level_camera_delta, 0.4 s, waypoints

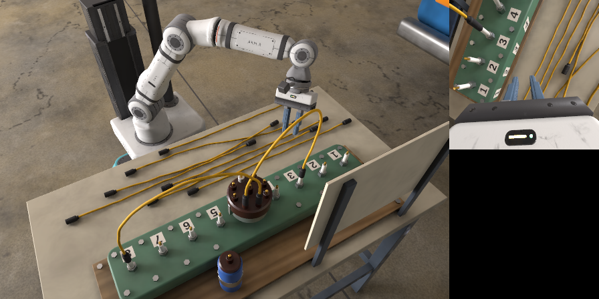R 177 745 722, -11 91 -39, -84 13 53, 24. Base. Camera 867, -2 76 65, 100 3 0

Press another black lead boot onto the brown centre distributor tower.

R484518575541514472500 B500500500
